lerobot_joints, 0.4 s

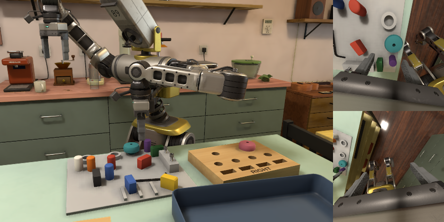R joints 154 38 -120 98 138 -99 50, 359 -186 323, 0 0 -100, 0 -100 0, 110. L joints 91 60 -82 131 -84 96 24, 328 205 87, 0 0 -100, -73 -68 0, 71. Torso joints 362. Base. Camera 1003 766 408, -80 -54 -27, -56 83 1
{"right_j1.pos": 153.8, "right_j2.pos": 38.2, "right_j3.pos": -120.1, "right_j4.pos": 97.5, "right_j5.pos": 138.0, "right_j6.pos": -99.4, "right_j7.pos": 50.0, "right_grip.pos": 100, "left_j1.pos": 91.0, "left_j2.pos": 59.7, "left_j3.pos": -82.0, "left_j4.pos": 130.5, "left_j5.pos": -83.7, "left_j6.pos": 96.3, "left_j7.pos": 24.3, "left_grip.pos": 64, "t1.pos": 361.7, "forward.pos": 0.0, "left.pos": 0.0, "turn_left.pos": 0.0}

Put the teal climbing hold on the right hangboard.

{"right_j1.pos": 153.8, "right_j2.pos": 38.2, "right_j3.pos": -120.1, "right_j4.pos": 97.6, "right_j5.pos": 138.0, "right_j6.pos": -99.4, "right_j7.pos": 50.0, "right_grip.pos": 100, "left_j1.pos": 90.7, "left_j2.pos": 52.1, "left_j3.pos": -82.3, "left_j4.pos": 126.0, "left_j5.pos": -84.7, "left_j6.pos": 96.4, "left_j7.pos": 27.5, "left_grip.pos": 64, "t1.pos": 361.7, "forward.pos": 0.0, "left.pos": 0.0, "turn_left.pos": 0.0}
